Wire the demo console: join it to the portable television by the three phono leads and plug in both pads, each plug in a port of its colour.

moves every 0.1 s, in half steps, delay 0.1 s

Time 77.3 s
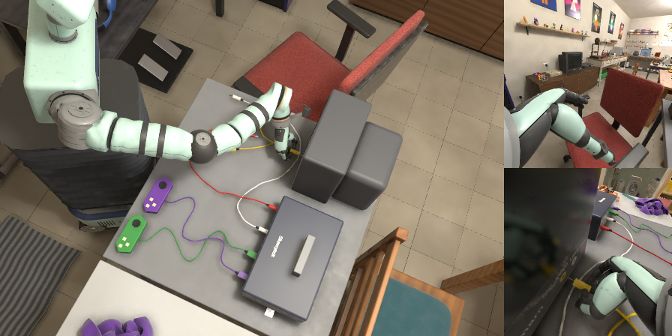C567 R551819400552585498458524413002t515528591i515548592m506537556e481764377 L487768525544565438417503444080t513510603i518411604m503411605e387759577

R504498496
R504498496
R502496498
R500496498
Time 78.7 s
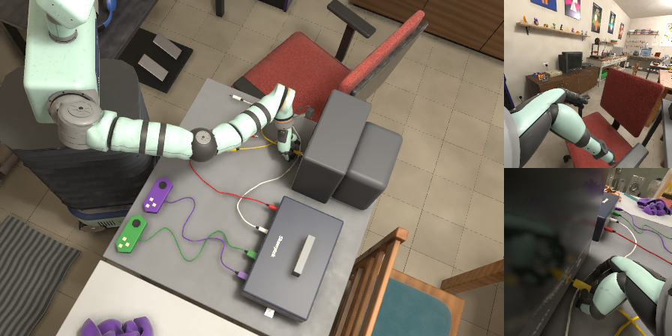C567 R553819399552585499458524412002t515528591i515548592m506537556e481764378 L487768525544565438417503444080t513510603i518411604m503411605e387759577

R504496496
R504496496t501510496i501490495m500500498
R506496495t502512494i501488493
R507496493t502513493i502487492
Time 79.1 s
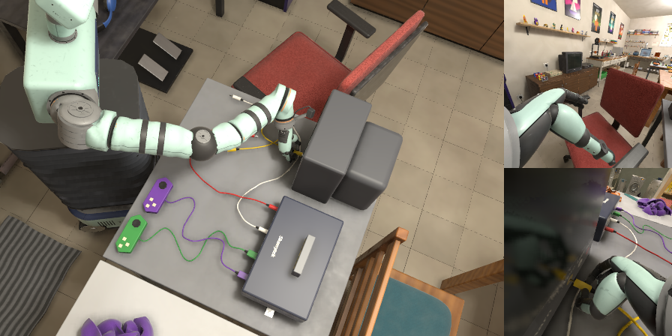C567 R554819399552585499458524412001t514529590i516548591m506537554e481764379 L487768525544565438417503444080t513510603i518411604m503411605e387759577

R507498493t503515492i503485491
R506496495t503516491i502483489
R506496495t504517490i503483488m500501499
R507498493
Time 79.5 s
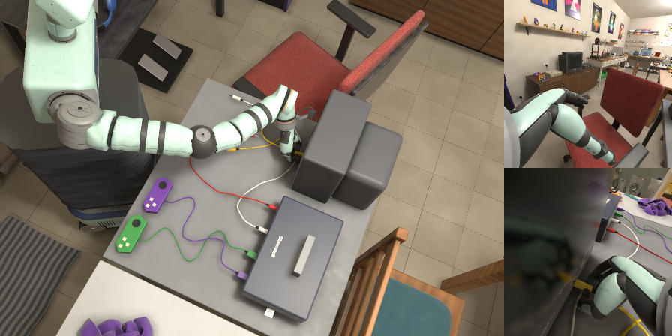C567 R555819398552585499458524412000t513530590i516548592m506537553e481764380 L487768525544565438417503444080t513510603i518411604m503411605e387759577

R509498493
R509496491
R509496491
R507498493
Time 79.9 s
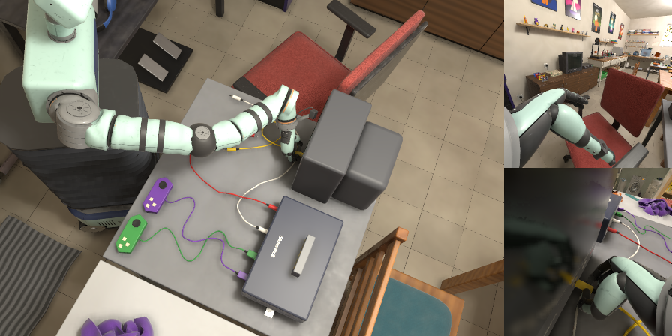C567 R556818398552585499458525412001t513530590i515548591m506538552e482764381 L487768525544565438417503444080t513510603i518411604m503411605e387759577

hold
hold
R500498496t503509496i502491495
R498498496t500501500i500499500
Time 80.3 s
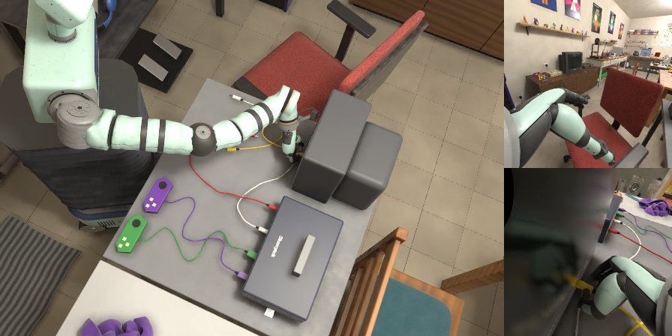C567 R557819398553585499458524412001t513530590i515548591m506538552e482764382 L487768525544565438417503444080t513510603i518411604m503411605e387759577

R498498496t500499500i500501500
R498498496t500498500i500502500
Rt500498500i500502500
R498496498
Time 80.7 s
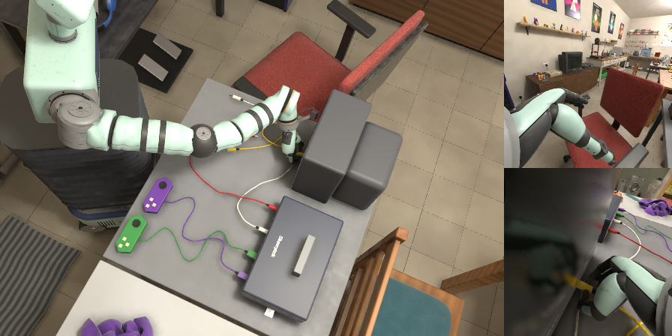C567 R557819398552585499458524412004t513528590i515550592m506538552e482764381 L487768525544565438417503444080t513510603i518411604m503411605e387759577

hold
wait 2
Ri499501500m500499502
Rt501500500m500499505
Ri500501500m500498506
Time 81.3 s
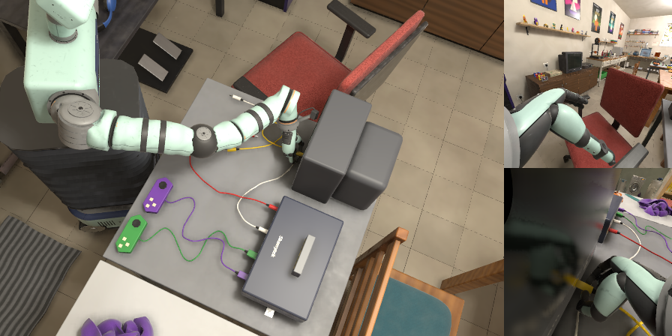C567 R557819398552585499458524412005t513527590i515551592m506538553e482764381 L487768525544565438417503444080t513510603i518411604m503411605e387759577

Rm500499506
Rt501500501m500500505
R496496496
hold
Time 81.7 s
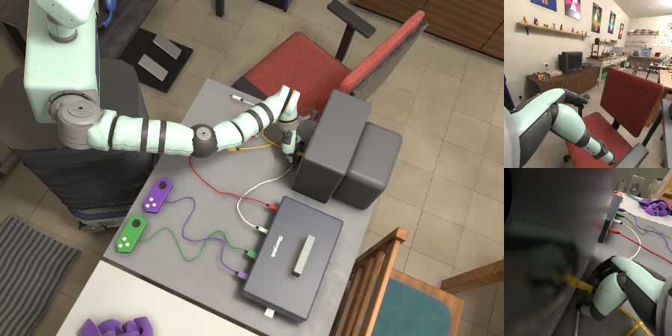C567 R557819398552585499458524412005t514527590i515552592m506536561e482764381 L487768525544565438417503444080t513510603i518411604m503411605e387759577

R492488499m500500501
R486470499
R474466503500504498500
R461478512499514492500
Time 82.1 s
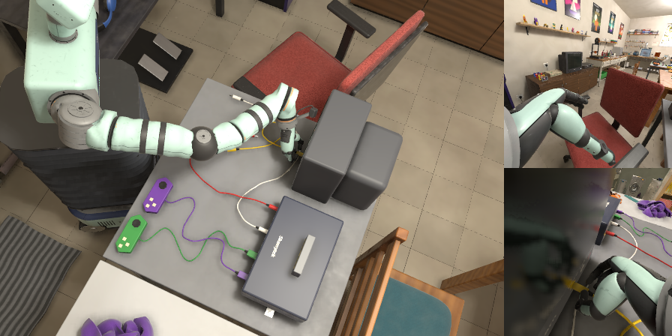C567 R555815398553585498458525413005t514527591i515552592m506537562e482763379 L487768525544565438417503444080t513510603i518411604m503411605e387759577

R466496522502526484500t500494500i499505500
R483512532504536477500
R496516539507544475500i499505500
R498512540511552473500
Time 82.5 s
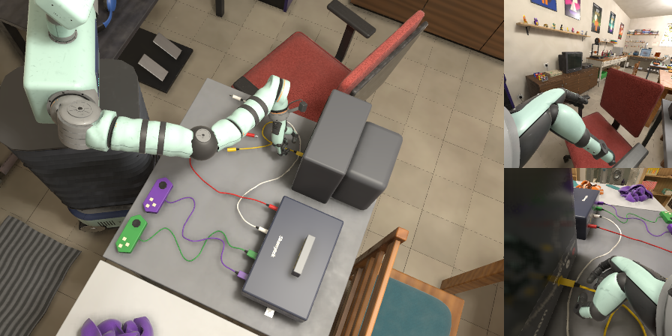C567 R550815403562577487444533424012t514522591i514556592m506537562e482763379 L487768524544565439417503444080t513510603i518411604m503411605e387759577

R492506541515556474500
R486500538518556478500
R481494532520556484500
R477490529523558488500
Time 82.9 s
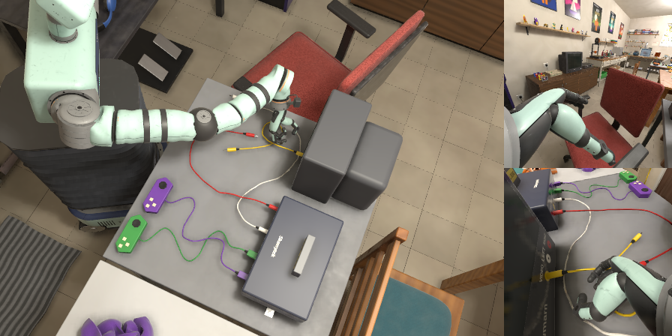C567 R549816412566568468426552457014t514521591i514558592m506537562e481764393 L487768525544565438417503444080t513510603i518411604m503411605e387759577

R470490525523560492500
R466492522522558498500
R462494518523558504500
R456498519523558508500
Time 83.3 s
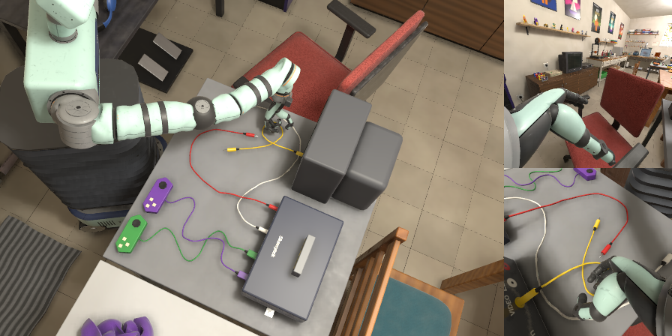C567 R543815418551572453419559503014t514521591i514558592m506537562e480762401 L487768525544565439417503444080t513510603i518411604m503411605e387759577

R449502515523558510500e506498477
R447506510524558514500
R446508502524556520500
R447510496526556521500
